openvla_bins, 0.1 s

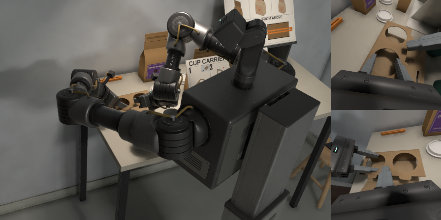R -117 -40 1853, -64 7 77, 72 -31 63, 0. L -189 -30 1877, 48 28 83, 64 53 -55, 53. Base. Camera 1191, 12 -79 -60

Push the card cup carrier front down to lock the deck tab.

131 128 123 108 135 146 0 128 128 128 128 128 128 135 128 128 128
